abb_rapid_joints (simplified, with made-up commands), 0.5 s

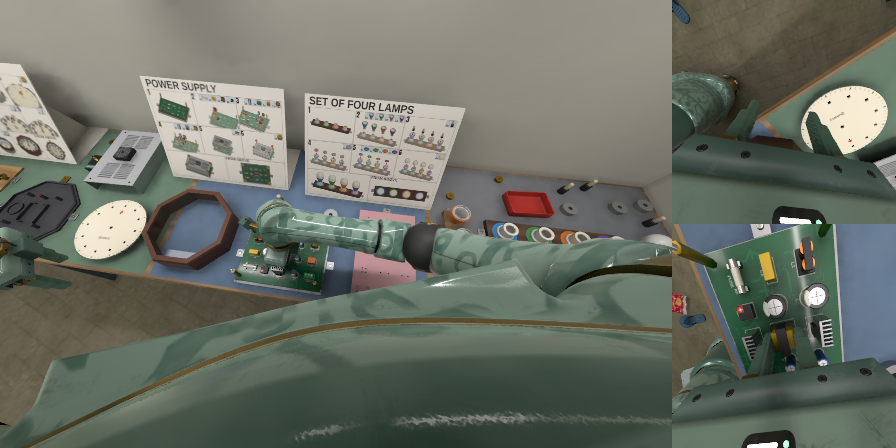R joints 36 0 -71 85 62 -103 34, 335 92 31, 6 17 -98, 94 -34 0, 27. L joints 37 78 -53 76 107 -82 -49, 371 591 111, 0 0 -100, 93 37 0, 66. Torso joints 424. Base. Camera 101 -13 629, 44 -9 -89, -21 -98 0
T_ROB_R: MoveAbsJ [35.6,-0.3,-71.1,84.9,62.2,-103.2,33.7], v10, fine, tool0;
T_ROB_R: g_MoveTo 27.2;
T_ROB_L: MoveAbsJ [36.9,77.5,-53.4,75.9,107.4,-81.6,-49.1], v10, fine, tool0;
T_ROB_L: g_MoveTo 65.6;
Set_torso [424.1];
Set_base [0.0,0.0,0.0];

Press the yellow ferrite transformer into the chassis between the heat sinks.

T_ROB_R: MoveAbsJ [35.1,-0.6,-71.6,82.2,60.3,-99.8,31.4], v30, fine, tool0;
T_ROB_R: g_MoveTo 18.2;
T_ROB_L: MoveAbsJ [37.1,77.2,-53.4,75.4,107.4,-81.9,-49.2], v10, fine, tool0;
Set_base [-0.1,0.2,0.0];
